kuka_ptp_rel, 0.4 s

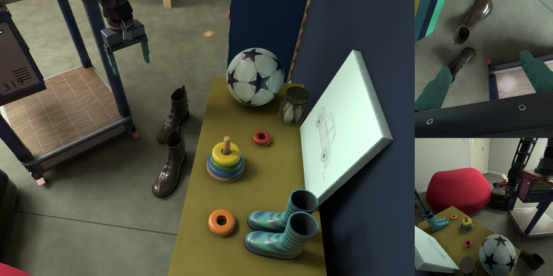R joints -31 48 0 120 1 13 29, 644 215 681, 0 0 -100, 0 -100 0, 94. Camera 1389 -37 1187, -53 39 -75, 59 80 -1

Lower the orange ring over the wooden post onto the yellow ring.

PTP_REL {A1 2.08, A2 2.80, A3 -1.65, A4 -7.35, A5 -1.96, A6 0.97, A7 -2.48}
